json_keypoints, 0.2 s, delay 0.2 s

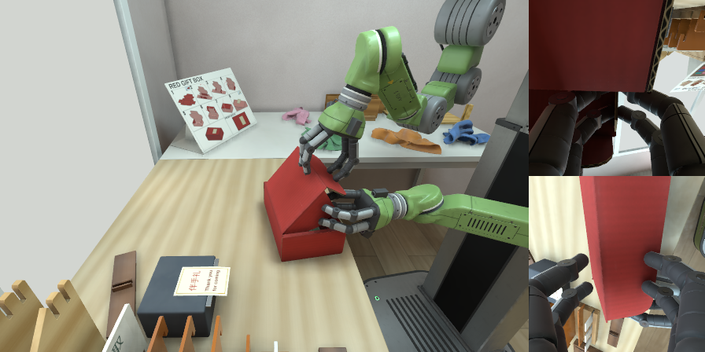R 502 -26 963, 34 0 -94, -94 0 -34, 59, tips 18 -38 146, 18 37 147, -18 37 147, -18 -37 147. L 513 50 898, 100 4 7, -4 100 -3, 0, tips 18 6 147, 18 -7 147, -18 -7 146, -18 6 145. Base. Camera 718 470 1258, -15 -85 -51, -98 18 -1
{"right": {"points": [461.4, -26.4, 1075.8, 539.3, -26.4, 976.4, 465.0, -26.3, 949.5], "thumb": [18.4, -37.6, 146.3], "index": [18.4, 37.4, 146.6], "middle": [-18.4, 37.2, 146.6], "ring": [-18.4, -37.2, 146.6]}, "left": {"points": [393.6, 45.7, 889.6, 512.8, 60.5, 897.8, 513.6, 40.5, 898.5], "thumb": [18.2, 6.2, 147.0], "index": [18.4, -7.4, 146.6], "middle": [-18.4, -7.4, 146.4], "ring": [-18.4, 6.4, 145.4]}, "base": [0.0, 0.0, 0.000]}

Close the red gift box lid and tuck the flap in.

{"right": {"points": [461.6, -26.7, 1071.5, 540.7, -27.1, 972.7, 464.9, -26.7, 944.9], "thumb": [18.4, -37.8, 146.3], "index": [18.4, 38.6, 147.0], "middle": [-18.4, 40.3, 147.4], "ring": [-18.4, -37.1, 146.4]}, "left": {"points": [393.5, 44.9, 890.1, 512.7, 60.0, 898.1, 513.5, 39.5, 898.8], "thumb": [17.5, -4.9, 142.0], "index": [19.9, 6.0, 140.7], "middle": [-16.9, 5.2, 141.1], "ring": [-16.9, -4.4, 141.1]}, "base": [0.1, -0.1, 0.000]}
